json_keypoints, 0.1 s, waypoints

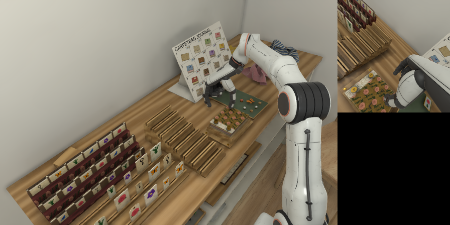R 545 -350 898, -24 3 -97, 93 28 -22, 49, tips 21 20 176, 22 119 178, 9 62 106, -14 57 94, -31 55 84. Base. Camera 92 474 1634, 52 -56 -65, -75 -66 -3
{"arm": {"points": [572.8, -353.5, 1015.0, 512.1, -360.1, 906.0, 576.9, -340.7, 890.8], "thumb": [21.4, 19.8, 175.8], "index": [21.6, 118.9, 178.3], "middle": [8.9, 61.9, 105.6], "ring": [-14.1, 57.3, 94.0], "little": [-30.6, 55.3, 84.2]}, "base": [0.0, 0.0, 0.000]}

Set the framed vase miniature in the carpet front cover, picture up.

{"arm": {"points": [581.8, -371.9, 1015.6, 522.1, -372.8, 907.1, 580.8, -363.2, 892.1], "thumb": [21.3, 25.7, 166.6], "index": [21.6, 111.2, 174.3], "middle": [8.9, 61.9, 105.5], "ring": [-14.2, 57.4, 93.9], "little": [-30.0, 55.3, 84.1]}, "base": [0.0, -0.1, 0.000]}
